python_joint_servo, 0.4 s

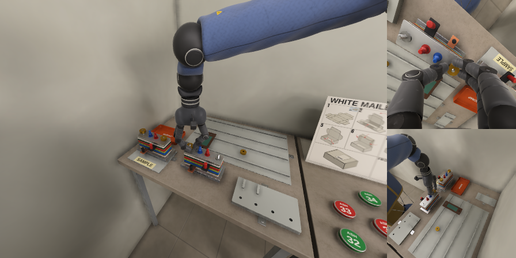R joints 127 16 -103 120 -70 29 95, 556 66 109, 0 0 -100, -19 98 0, 12, tips 0 -17 175, 15 10 175, -15 24 178. Torso joints 441. Base. Head 7 34. Camera 142 7 472, 82 10 -56, 12 -99 0
arm.servo_j([2.218, 0.280, -1.792, 2.103, -1.220, 0.512, 1.654])
arm.gripper.move(0.012)
arm.move_thumb(0.000, -0.017, 0.175)
arm.move_index(0.015, 0.010, 0.175)
arm.move_middle(-0.015, 0.024, 0.178)
torso.move(0.441)
base.move(0.000, 0.000, 0.000)
head.move(0.117, 0.594)

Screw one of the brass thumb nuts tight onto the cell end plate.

arm.servo_j([2.229, 0.279, -1.786, 2.090, -1.230, 0.528, 1.651])
arm.gripper.move(0.020)
arm.move_thumb(0.000, -0.023, 0.175)
arm.move_index(0.015, 0.015, 0.176)
arm.move_middle(-0.015, 0.028, 0.178)
